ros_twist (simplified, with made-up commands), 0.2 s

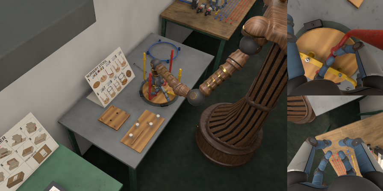R 540 -487 388, 0 0 -100, 43 -90 0, 40, tips 0 -30 179, 30 0 179, 0 30 179, -29 0 178. L 614 416 48, -8 9 -99, 24 97 7, 17, tips 0 18 163, 144 0 159, -2 -18 163, -143 0 159. Base. Camera -42 1617 1579, 35 -55 -75, -84 -54 1

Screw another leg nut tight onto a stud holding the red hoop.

right_twist: {linear: {x: 0.000, y: 0.000, z: 0.000}, angular: {x: 0.00, y: 0.00, z: 0.00}}
right_gripper: {position: 0.040}
right_thumb: {thumb_x: 0.000, thumb_y: 0.000, thumb_z: 0.000}
right_index: {index_x: 0.000, index_y: 0.000, index_z: 0.000}
right_middle: {middle_x: 0.000, middle_y: 0.000, middle_z: 0.000}
right_ring: {ring_x: 0.000, ring_y: 0.000, ring_z: 0.000}
left_twist: {linear: {x: 0.000, y: -0.002, z: 0.052}, angular: {x: -0.17, y: -0.17, z: 0.00}}
left_gripper: {position: 0.017}
left_thumb: {thumb_x: 0.000, thumb_y: 0.000, thumb_z: 0.000}
left_index: {index_x: 0.000, index_y: 0.000, index_z: 0.000}
left_middle: {middle_x: 0.000, middle_y: 0.000, middle_z: 0.000}
left_ring: {ring_x: -0.007, ring_y: 0.000, ring_z: -0.001}
cmd_vel: {linear: {x: 0.000, y: 0.000}, angular: {z: 0.00}}
